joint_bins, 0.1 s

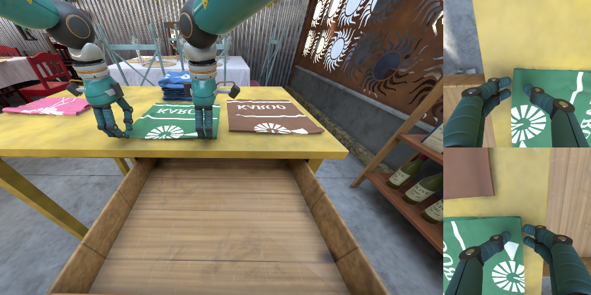R joints 98 8 -108 42 -67 63 51, 559 42 829, 7 1 -100, -100 3 -7, 19, tips 0 -19 145, 12 18 147, -12 18 147. L joints 94 51 -113 69 -69 53 25, 567 283 828, 6 0 -100, 99 -8 6, 19, tips 0 19 145, 12 -18 147, -12 -18 147. Torso joints 485. Base. Head 0 38. Camera 194 0 1053, 79 0 -62, 0 -100 0

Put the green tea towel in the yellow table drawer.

127 127 128 127 128 128 128 39 128 128 128 128 128 128 128 128 128 128 128 128 128 128 128 128 39 128 128 128 128 128 128 128 128 128 128 128 128 128 128 128
